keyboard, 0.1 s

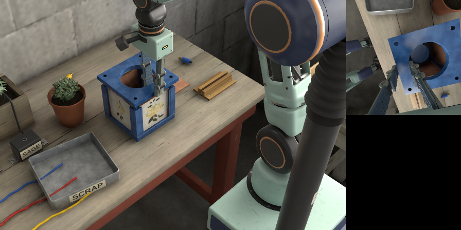R -48 857 998, 0 100 1, -69 0 73, 30. Base. Camera 1025, 0 70 72, 100 0 0

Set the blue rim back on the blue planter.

> f1 x29
